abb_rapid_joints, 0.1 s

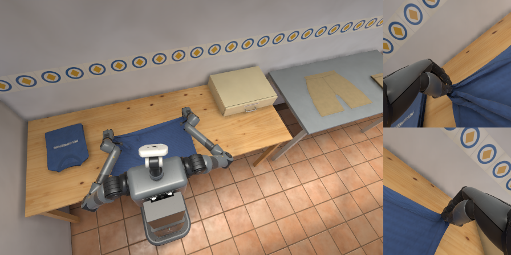R joints 1 54 -18 116 19 -49 42, 584 -320 943, 26 1 -96, 96 1 26, 0, tips 13 44 123, 23 45 123, 6 54 124, -13 47 121. L joints -2 41 -24 119 2 -55 45, 557 249 912, 27 0 -96, -96 0 -27, 0, tips 17 -43 123, 25 -58 123, 6 -52 126, -13 -49 120. Torso joints 707. Base. Camera -279 10 2379, 45 -21 -87, -30 -95 8
T_ROB_R: MoveAbsJ [0.9,53.9,-17.7,115.7,19.1,-49.1,42.3], vmax, fine, tool0;
T_ROB_R: g_MoveTo 0.0;
T_ROB_R: Set_thumb [13.5,43.5,122.9];
T_ROB_R: Set_index [23.3,44.8,122.9];
T_ROB_R: Set_middle [5.6,53.8,124.1];
T_ROB_R: Set_ring [-12.6,47.0,120.7];
T_ROB_L: MoveAbsJ [-1.8,40.6,-23.6,118.6,1.6,-54.7,44.6], vmax, fine, tool0;
T_ROB_L: g_MoveTo 0.0;
T_ROB_L: Set_thumb [17.0,-43.2,123.5];
T_ROB_L: Set_index [24.5,-57.8,123.4];
T_ROB_L: Set_middle [5.6,-52.1,125.9];
T_ROB_L: Set_ring [-12.7,-48.7,120.4];
Set_torso [707.3];
Set_base [0.0,0.0,0.0];

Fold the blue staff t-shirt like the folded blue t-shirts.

T_ROB_R: MoveAbsJ [4.7,52.2,-19.5,111.3,18.8,-47.8,41.5], vmax, fine, tool0;
T_ROB_R: Set_thumb [21.9,76.9,104.5];
T_ROB_R: Set_index [21.7,27.6,113.6];
T_ROB_R: Set_middle [5.6,42.8,119.4];
T_ROB_R: Set_ring [-12.1,47.0,120.7];
T_ROB_L: MoveAbsJ [1.4,39.6,-24.0,114.9,2.1,-53.5,44.2], vmax, fine, tool0;
T_ROB_L: Set_thumb [22.0,-77.2,104.5];
T_ROB_L: Set_index [22.7,-41.1,116.1];
T_ROB_L: Set_middle [5.6,-37.6,118.0];
T_ROB_L: Set_ring [-12.7,-48.6,121.2];
